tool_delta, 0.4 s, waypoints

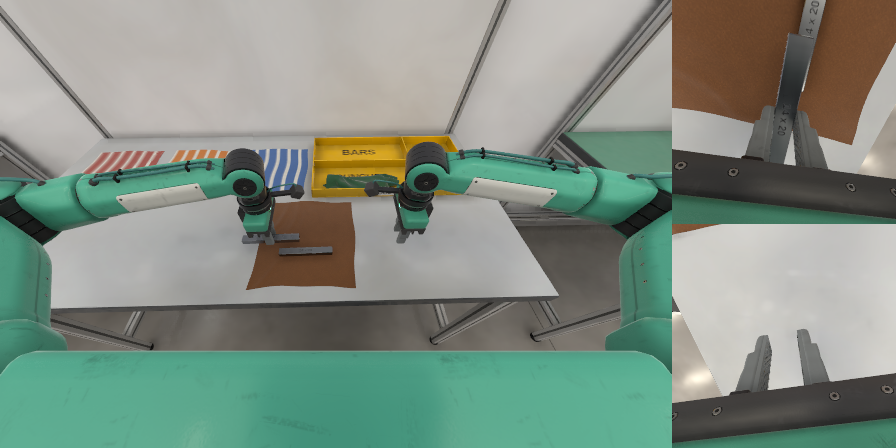R 164 469 334, 0 100 0, -2 0 100, 27. L -173 484 336, 0 100 0, 4 0 -100, 20. Base. Head 0 52. Camera 1357, 0 79 61, 100 0 0

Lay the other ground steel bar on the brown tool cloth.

R559443518500501500497 L573491503500500500480 B500500500 E500500
